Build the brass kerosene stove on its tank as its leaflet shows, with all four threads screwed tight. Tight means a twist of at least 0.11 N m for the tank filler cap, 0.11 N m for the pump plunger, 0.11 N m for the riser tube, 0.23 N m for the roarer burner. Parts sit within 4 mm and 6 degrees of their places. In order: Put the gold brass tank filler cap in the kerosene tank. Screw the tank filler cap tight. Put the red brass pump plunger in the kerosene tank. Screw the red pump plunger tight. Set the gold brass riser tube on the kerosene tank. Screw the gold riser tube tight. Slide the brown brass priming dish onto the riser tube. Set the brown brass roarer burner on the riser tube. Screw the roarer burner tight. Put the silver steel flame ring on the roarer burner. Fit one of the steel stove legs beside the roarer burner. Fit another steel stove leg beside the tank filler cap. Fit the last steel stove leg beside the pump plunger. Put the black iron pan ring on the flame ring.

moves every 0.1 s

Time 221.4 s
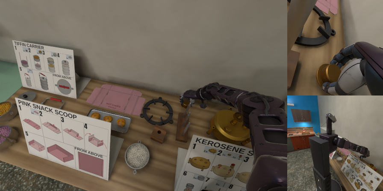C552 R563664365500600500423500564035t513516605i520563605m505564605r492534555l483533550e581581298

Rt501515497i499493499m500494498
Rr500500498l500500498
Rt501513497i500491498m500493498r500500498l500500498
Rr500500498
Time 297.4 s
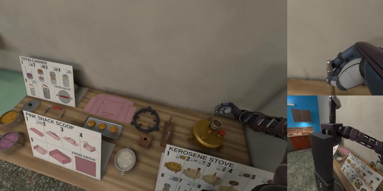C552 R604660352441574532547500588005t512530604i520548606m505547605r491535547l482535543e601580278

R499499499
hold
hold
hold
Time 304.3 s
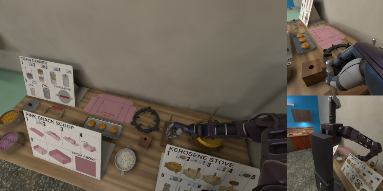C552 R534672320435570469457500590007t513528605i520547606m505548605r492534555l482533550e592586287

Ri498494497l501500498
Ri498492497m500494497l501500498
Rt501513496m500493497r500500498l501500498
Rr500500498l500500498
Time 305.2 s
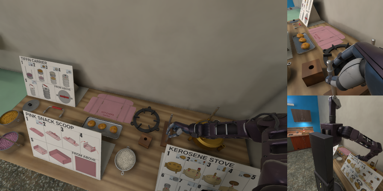C552 R534671320435570469457500590006t513529604i520547605m505548605r492533549l482533544e592585286

R499478499500501500500
R501475501500504500500r500501499l500501499
R508472507499510500500
R515469514499515500500
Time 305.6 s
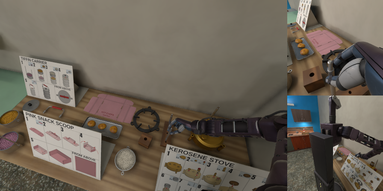C552 R535661322433570474463500593006t512529604i520547605m505548605r492534548l482534544e598578283

R521470519499518500500
R524472522499519500500t502514495r499501499l500501499
R525475524499519500500
R526476526500519500500
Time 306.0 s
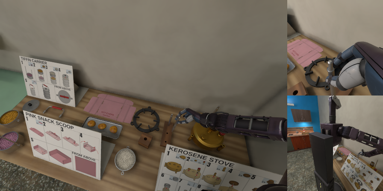C552 R545650331429569491489502599005t512529604i520547605m505548605r492535547l482535543e605572276

R527478526500518500500
R527478527499518500500
R527479527499519500500
R528480526499519499500
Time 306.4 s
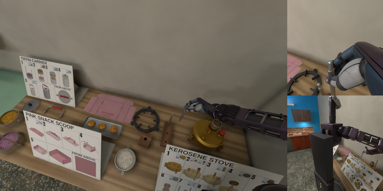C552 R556641343429569509515503599005t513529604i520547605m505548605r491535547l482535543e609571269

R531483523499519499500
R533485523500519500500
R535487521500519500500
R535489520500519499500
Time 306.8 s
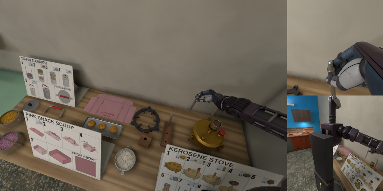C552 R570635353434570526540504591005t513529604i520547605m505548605r491535547l482535543e610575264

R536493517500519499500
R537497514500519499500
R538500511499519499500
R537503508499519499500
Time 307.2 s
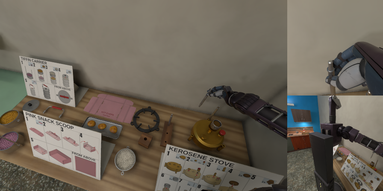C552 R586633360444571542563505577005t513529604i520547605m505548605r491535547l482535543e609578262

R532505505500517499500
R525506502500513499500
R514504500500508500500
hold
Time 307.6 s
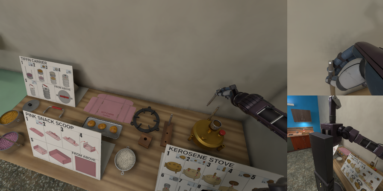C552 R597635362453572551577505564005t513529604i520547605m505548605r491535547l482535543e608581261

hold
hold
hold
hold
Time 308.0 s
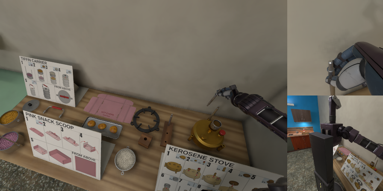C552 R597636362453572552577505564005t513529604i520547605m505548605r491535547l482535543e608581261

R498499500
hold
hold
R498499499
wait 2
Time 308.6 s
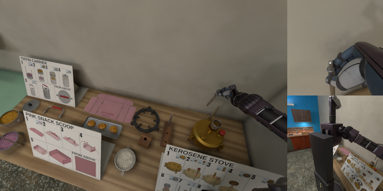C552 R597636362453572552577505564005t513529604i520547605m505548605r491535547l482535543e608581261

B501506500
B502516500
B504529500
B506540500
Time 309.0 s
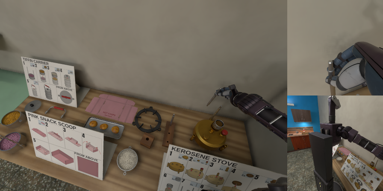C552 R596636362453571552577505564005t513529604i520547605m505548605r491535547l482535543e606582261

B507550499
B508557499
B509563500
B509566500
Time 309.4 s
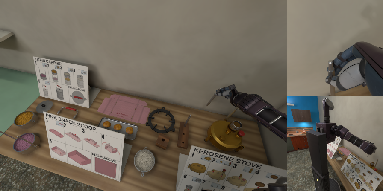C552 R597635362453572552577505564005t513529604i520547605m505548605r491535547l482535543e608582261

B509568500
B509566499
B509563499
B508557499
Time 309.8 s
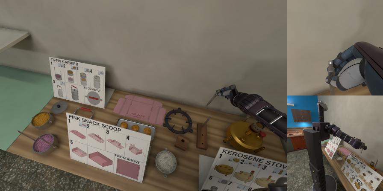C552 R598635362453572552577504564005t513529604i520547605m505548605r491535547l482535543e609581261

B507550500
B505540500
B504529500
B503517500
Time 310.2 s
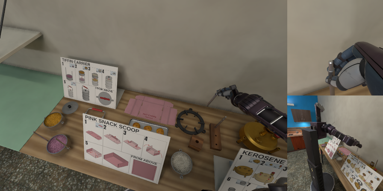C552 R598635362453572552577504564005t513529604i520547605m505548605r491535547l482535543e610581261

hold
hold
hold
hold
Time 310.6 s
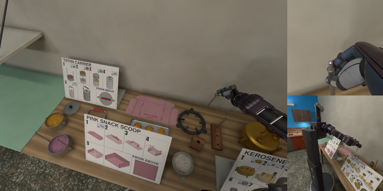C552 R597636362453571552577505564005t513529604i520547605m505548605r491535547l482535543e607581261

hold
hold
hold
hold
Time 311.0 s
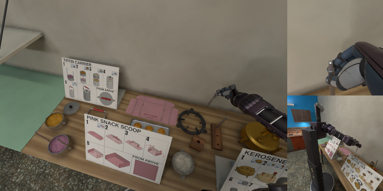C552 R597636362453572552577504564005t513529604i520547605m505548605r491535547l482535543e608581261

hold
hold
R508499496500506500500
R518500493499513500500
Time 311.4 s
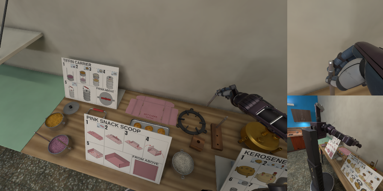C552 R599636362454571553579505562005t513529604i520547605m505548605r491535547l482535543e608582260

R528501490499518501500
R533501489499520501500
R536501488499520500500
R535502487498521500500
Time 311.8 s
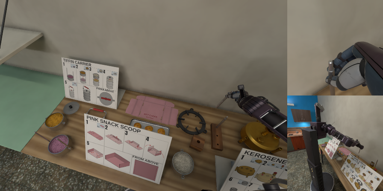C552 R612636358469572562592507538005t513529604i520547605m505548605r491535547l482535543e609583257

R533502484498521500500
R530502480499520499500
R528502476499520499500e503497493
R525502474498521499500e503496494
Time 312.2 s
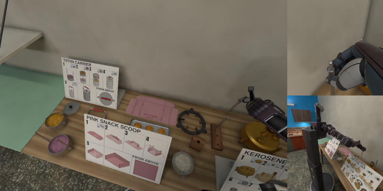C552 R626638350488573567599507511005t513529604i520547605m505548605r491535547l482535543e609583254

R523502471498521499500e504494493
R520503469498521498500
R518502468499520498500
R515502468499520498500
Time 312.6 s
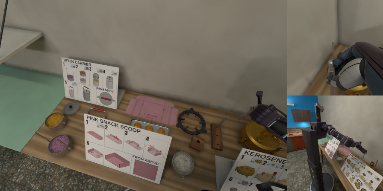C552 R636639338509575566598505481005t513529604i520547605m505548605r491535547l482535543e611581251

R514503467499520498500m500494498r500501500
R513506468498521498500
R511513471498521497500
R508520476499520497500
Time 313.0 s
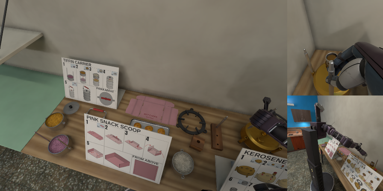C552 R643642325529575559589502454005t513529604i520547605m506548606r491536547l482535542e610583249

R505525485499518498500
R501524493500516498500e483527513
R498515498500509499500
hold
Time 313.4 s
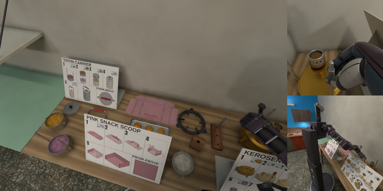C552 R645651321543574551577500436005t513529604i520547605m506548606r491536547l482535542e605592252

hold
hold
hold
R499499500
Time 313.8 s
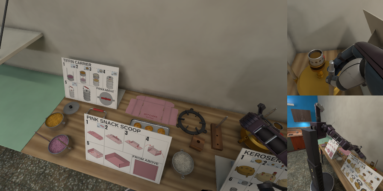C552 R645651321543574551577500436005t513530604i520547605m506548606r491536547l482535542e605593252

hold
hold
R499503501496501501500
R499506502494501503500
R499506502495500503500
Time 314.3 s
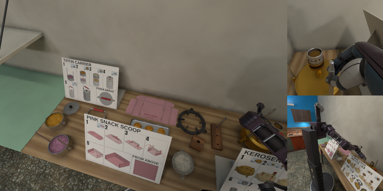C552 R645652321542577548576498435005t513530604i520547605m506548606r491536547l482535542e603594254

hold
hold
hold
R498499499
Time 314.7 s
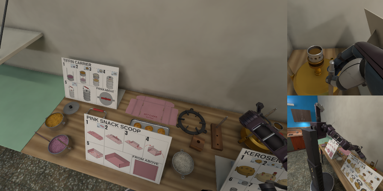C552 R645653321541579546577498436005t513530604i520547605m506548606r491536547l482535542e603594255

R497502498
R497504498
R498505498
R498504499
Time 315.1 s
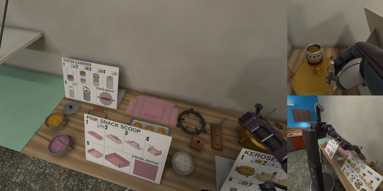C552 R645655321541579546577498436005t513530604i520547605m506548606r491536547l482535542e603595254

R498505500
R499505500i499493498m499493497
R499505500
R499505499
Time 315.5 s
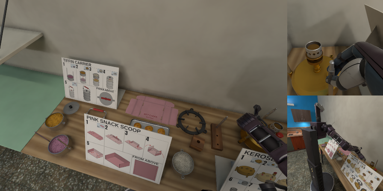C552 R645657321541579546577498436005t513530604i520547606m506548606r491536547l482535542e602596255

R499505499
R498505499
R498505500
hold
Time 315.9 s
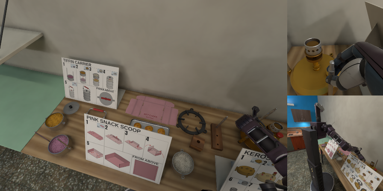C552 R644660321541579546577498436005t513530604i520547606m506548606r491536547l482535542e600598256

R499501500
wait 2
Rt502510497i499495498m499495498
Rt500503499i500499499m500498499
Rt500499500i500501500m500501500
Rt500497500i500503500m500504500
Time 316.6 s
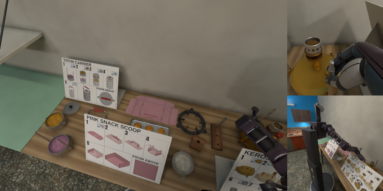C552 R645660321541579546577498436007t513528604i521548606m506548606r491536547l482535542e600598256

Rt500495500i500506500m500506500
Rt500488499i500514499m500513499r500498502l501498502
Rt500492500i499511500m500509500r500498505l500499504
Ri499506500m500505500r500499504l500499504
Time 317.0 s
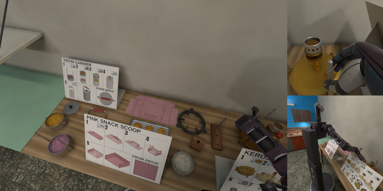C552 R645661321541579546577498436027t513519604i520559605m505559605r492534549l482533544e600598256

Rr500500503
Rr500500502l501499504
Rt500501500
Rr500500502
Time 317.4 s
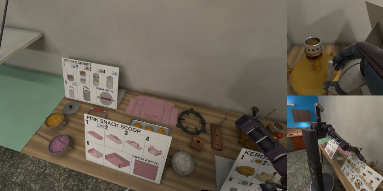C552 R645660321541579546577498436029t513518604i520560605m505560605r492534553l482532549e600598256

Rr500500502
hold
Rr500500502
R498498498r500500501
R495491495
R493484492500499501500
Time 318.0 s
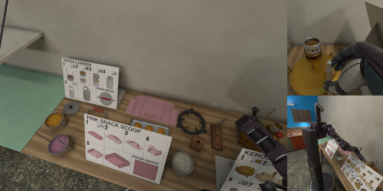C552 R644659320541579546577498436028t513519604i520560605m505560605r492534555l482532550e601597254

R494479492500495506500
R496477494500491510500t500497500i500503500m500503500
R496476497501488513500e524458485
R495477499501487513500
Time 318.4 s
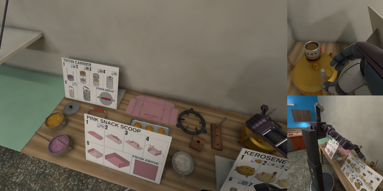C552 R642651318526582550583508444032t513517604i520562606m505562605r492534555l482532550e609585248

R491479503502486513500
R486483507502486514500e512465494
R482490511502486514500e506481495
R479498514503486513500e502494498
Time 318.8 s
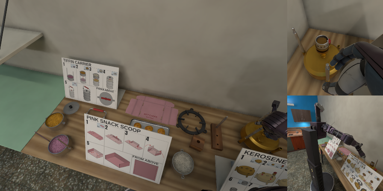C552 R636644320500583555589525462034t513516604i520563605m505563605r492534555l482532550e615571245

R476506519504486512500
R473512521505486511500
R469516523507488507500
R467514520508491502500
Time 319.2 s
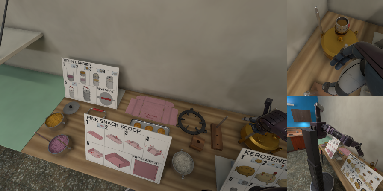C552 R625648329477578559589540481034t513516604i520563605m505563605r492534555l482532550e613577245

R469505510507495497500
R474498500507498493500
R480499494506500491500
R486506494505501490500e489524489
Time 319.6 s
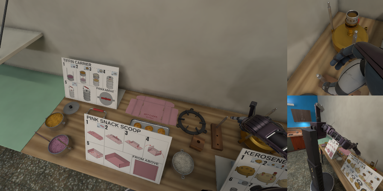C552 R614649330480574565593535489034t513516604i520563605m505563605r492534555l482532550e610585243

R492518498504504488500e476542491
R495527503504506485500e464555495
R496530505503509483500e460552504
R497529505502510483500e459545510
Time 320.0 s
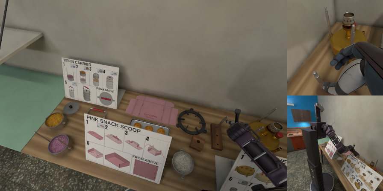C552 R613659331500572569597517483034t513516604i520563605m505563605r492534555l482532550e598604241

R497526506501510485500e459538513
R497522504501508487500e462531513
R498513502501505492500e477517508
Re491506504
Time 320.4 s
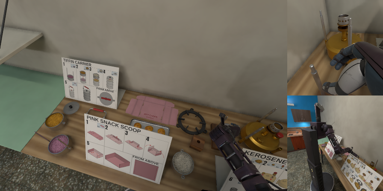C552 R613667333520569569596500473034t513516604i520563605m505563605r492534555l482532550e584616245

hold
hold
R499499500
hold
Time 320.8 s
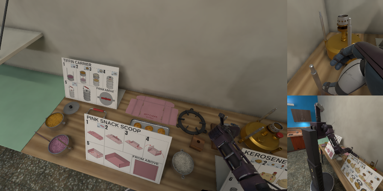C552 R613667333520569569596500472034t513516604i520563605m505563605r492534555l482532550e583616245

R500502505
R502505511
R502507515
R503507515t500502500i500498500m500498500
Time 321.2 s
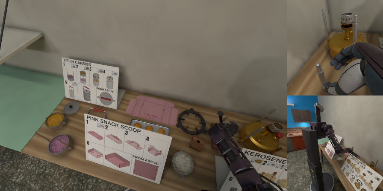C552 R614670337520569569596500472034t513516604i520563605m505563605r492534555l482532550e582617249

R502507514t500506500i500495500m500495500
R502506513i500495500m500495500
R501503509t500502500i500498500m500499500
Rt500506499i500496499m500497499r500500499l500501499
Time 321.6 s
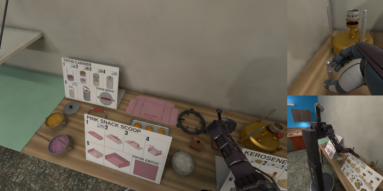C552 R615672342520569569596500472025t513521604i520558605m505559605r492534555l482532550e579617255

Rt500502499i500498499r500500499l500501500
Rt500507498i500496499m500495499r500500499l500501499
Rt500498500i500501500m500501500r500500501l500500501
R500500500t500502500i500499500m500499500r500500501l500499500
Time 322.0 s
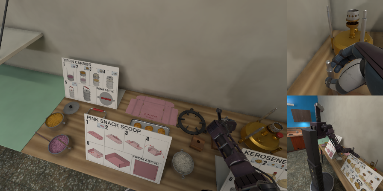C552 R615672342520569569596500472018t513525603i520556605m505556605r492534555l482533550e579617256

Rt500498501i500501501m500500501
R500500500t500504500i500498500m500497500r500500499l500500499
Rt500497501i500501501m500501501r500500501l500500501
Rt500503499i500498499m500498499r500500499l500501500
Rt500498500i500501500m499500500r500500501l500500501
Rt500504499i500498499m500497499r500500499l501500500
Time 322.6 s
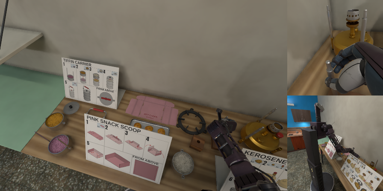C552 R616672342520569569596500472016t513526604i520555605m505554605r492534555l482533550e579617256

Rt500502501i500497501m500496501r500500501
Rt500502501
Rt500501501i500497501m500496501
Rt500503501i500494500m500494500
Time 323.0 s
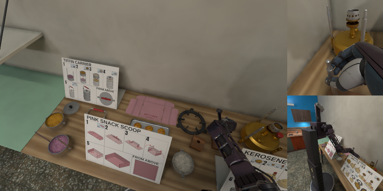C552 R616672342520569569596500472010t513528605i520551606m505550606r492534556l483533550e579617256

Rt500504500i500494499m500494499
Rt500500499i500493499m500496499
Rt500506498i500497499r500500499
Rt501512496i499496498m500497498r500500498l500500499
